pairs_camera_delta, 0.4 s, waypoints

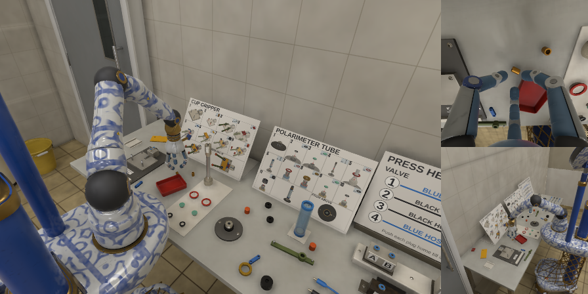R -209 85 1229, -2 83 56, 35 53 -77, 29, tips 0 -22 146, 20 11 146, -20 11 147. Base. Camera 1631, 2 -82 -57

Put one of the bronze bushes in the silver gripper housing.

position x=-1 y=+39 z=+22 rotation rx=+0.2 ry=-0.9 rz=-0.8 grip=+1 thumb thumb_x=+0 thumb_y=+0 thumb_z=+0 index index_x=+0 index_y=+0 index_z=+0 middle middle_x=+0 middle_y=+0 middle_z=+0 | base forward=+0 left=+0 turn_left=+0.0
